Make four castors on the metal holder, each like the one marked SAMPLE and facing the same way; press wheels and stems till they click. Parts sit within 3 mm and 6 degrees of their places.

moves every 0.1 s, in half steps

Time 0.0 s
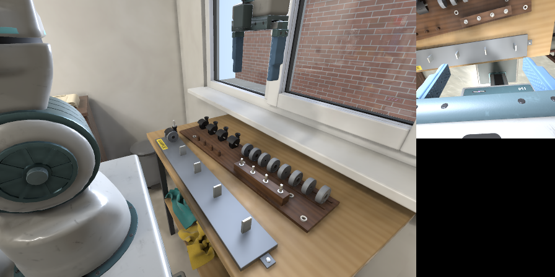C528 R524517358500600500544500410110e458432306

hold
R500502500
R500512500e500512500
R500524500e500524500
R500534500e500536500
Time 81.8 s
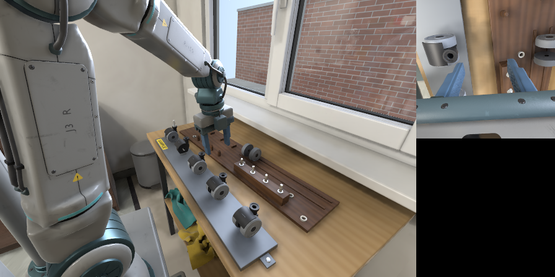C528 R508578384511599507584487552064e458482310

R585510565499496499500
R585512565501494499500
R584512561
R577510556501496499500
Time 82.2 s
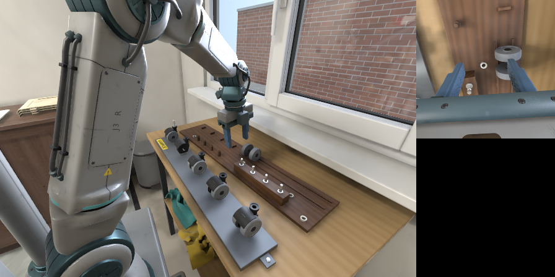C528 R525580397511599507583487555064e474487323

R557506545
R538504530
R518502513
hold
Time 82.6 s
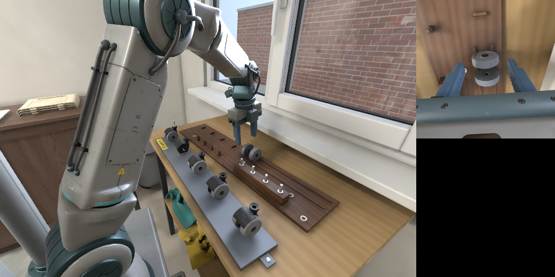C528 R532581403511599507582486555064e481492329

hold
hold
hold
R501526501
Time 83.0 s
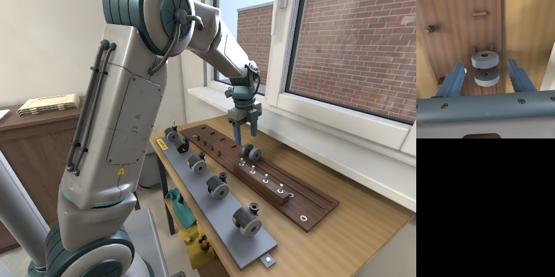C528 R532581403512599508582486555064e481491329

R503550503
R504558504
R503544503
R501528501
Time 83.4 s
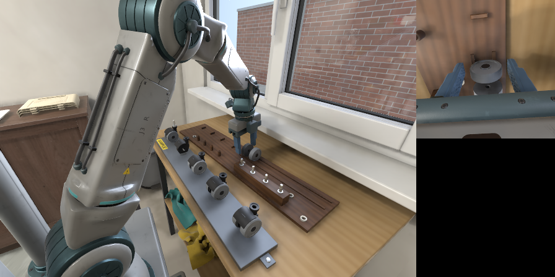C528 R533591403512599508582486555064e484494332

R501518501
hold
hold
R500500500500500500472
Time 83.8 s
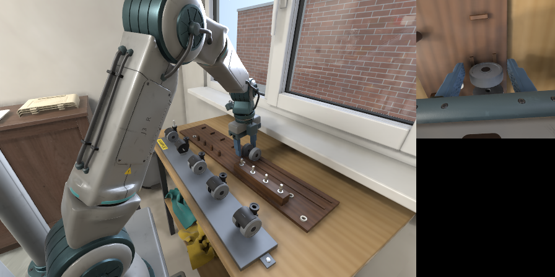C528 R533594404512599508582486555064e485495333

hold
hold
hold
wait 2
R500482500
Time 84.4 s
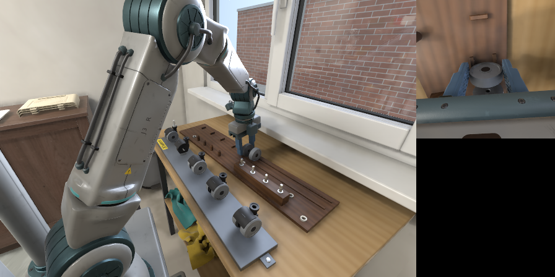C528 R533594404512599508582486555049e485495333

R500460500
R499430499
R499410499
R493398501500502500500
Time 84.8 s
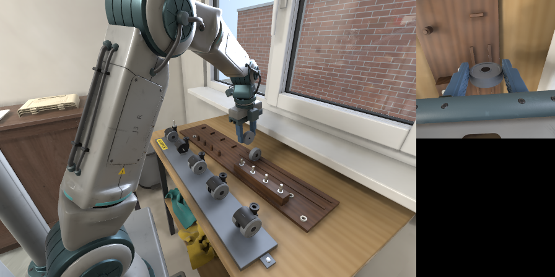C528 R533581404512599508582486555049e482492329

R482402504
R452420511500504500500
R423444513
R405474517500502500500
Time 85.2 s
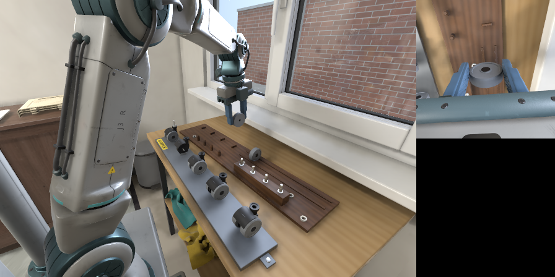C528 R521563406512599508583485553049e474488325

R398496518499502501500
R396508520499504501500
R395510518
R395510518500502500500
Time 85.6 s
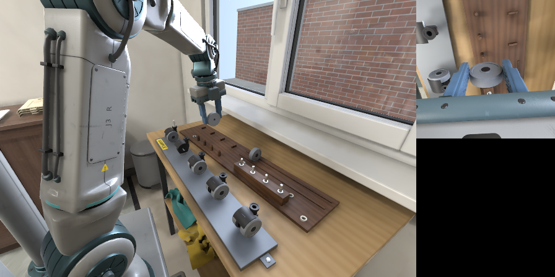C528 R499565409512599507584486552049e466486324

R394508520
R396510520500502500500
R398518518
R408538517501504501500
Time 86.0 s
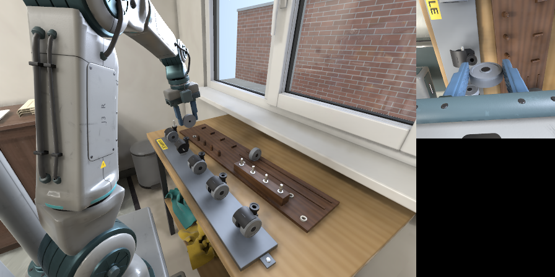C528 R477568412513599507585486551049e461485324

R422560514
R450580509
R476586504500502500500
R493572501
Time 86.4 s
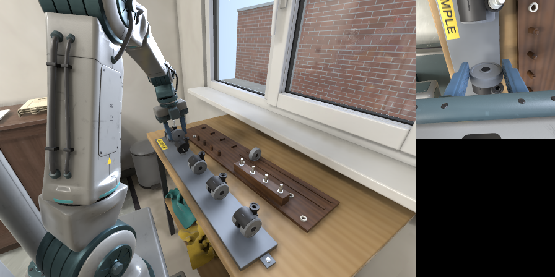C528 R469582414512599507586486549049e461487330

R497546500
R500522500
hold
R501500499
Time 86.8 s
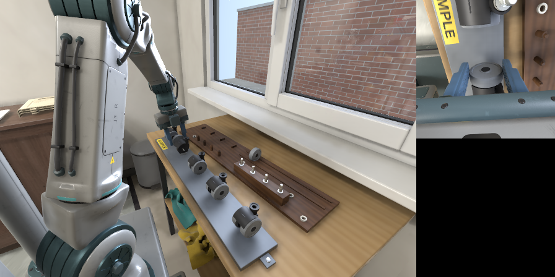C528 R468588414512599507586486549049e462488333

hold
hold
hold
R501506499
R501514496499502501500
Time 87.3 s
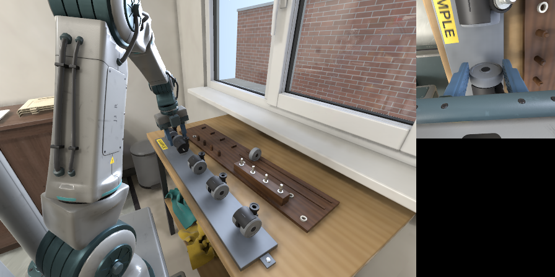C528 R468589414512599507586486549049e462488333

R501518496497502500500
R501516496
R503510494
R506502492
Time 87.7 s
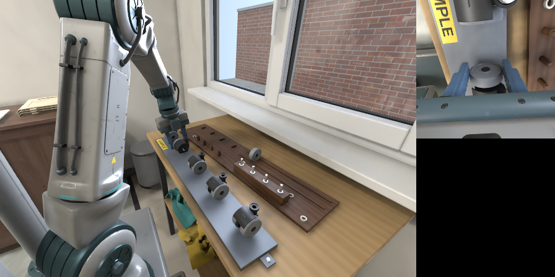C528 R469592413512599506587486548049e463489334

R507498487
R509498483
R509500480
R510500482
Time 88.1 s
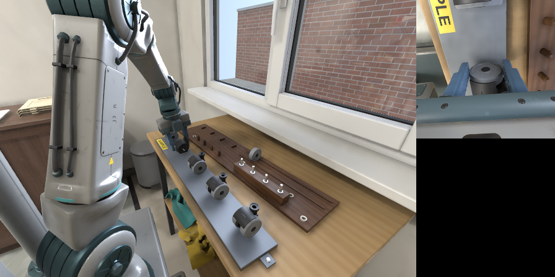C528 R471592410512599506587486548049e462488332

R507500487
R504500490
R500500497
R497500503497502500510
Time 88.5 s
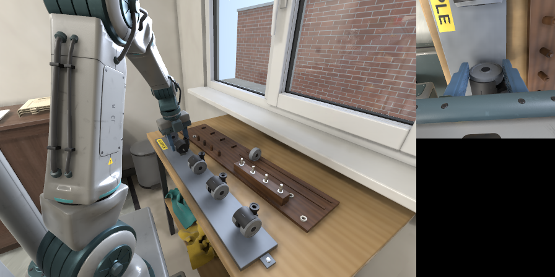C528 R471592409512599506587486548049e462487331

R497500503499500499509
R497500503
hold
hold
hold
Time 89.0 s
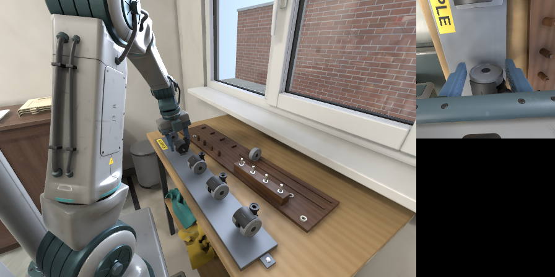C528 R471592410513599506586486548058e462487331

R497488503
R497472503
R511446497
R531430492500498500500
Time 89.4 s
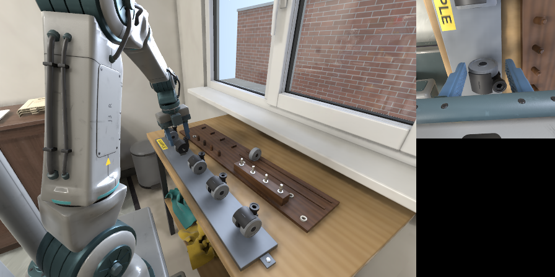C528 R472584410513599506586486548058e461486329

R558430483500496500500
R578444477499496501500
R594472473499496501500
R598496472500496500506
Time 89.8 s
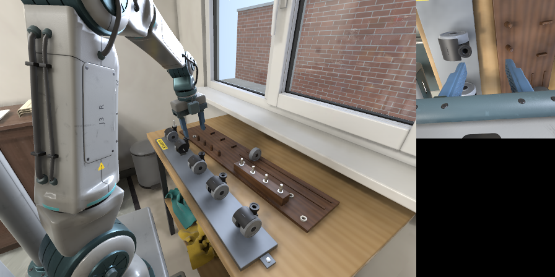C528 R489575405512599506585487551058e462485322

R602508471
R604512469500498500500
R602514471500496500500
R601514469
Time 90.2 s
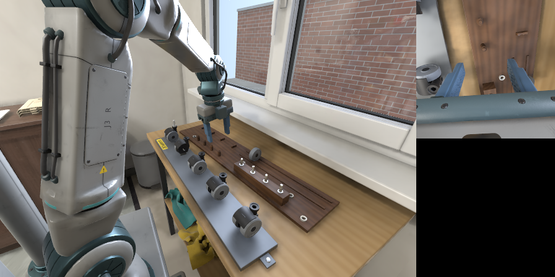C528 R510577400512599507584487553064e468486322

R601512469500496500500
R602514471
R598514472501496499500
R591512473e537514509
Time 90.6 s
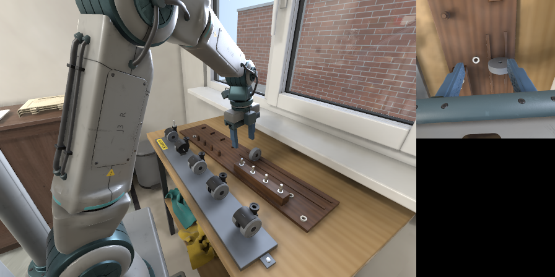C528 R531580394512599508582486555064e476488323

R568508478500498500500e528510509
R544506488
R521502493
R509500497501500499500
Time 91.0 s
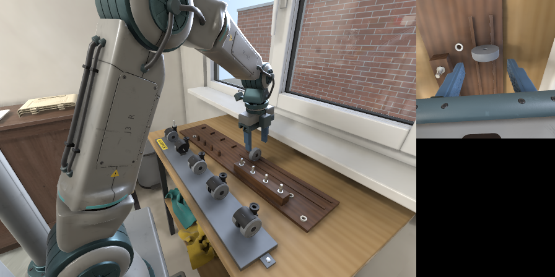C528 R539581392511599507582487556064e481490325

R500500500
hold
hold
hold
R501526501
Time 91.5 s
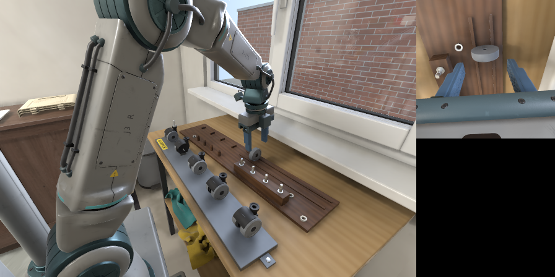C528 R539581392512599508582486556064e481490324

R506552503
R507560504
R504546504
R501528501
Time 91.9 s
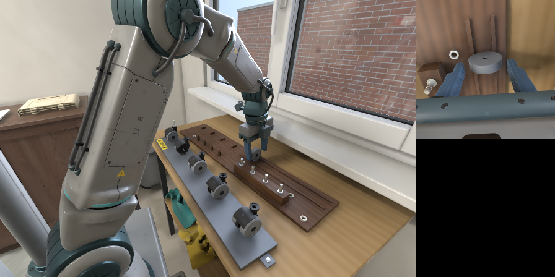C528 R540592393511599508582486556064e485492328

R501516501
hold
R500502500
R500500500500500500472
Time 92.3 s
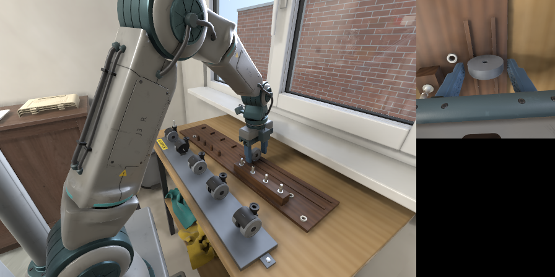C528 R540594393511599508582486556064e486493328

hold
hold
hold
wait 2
R501482499
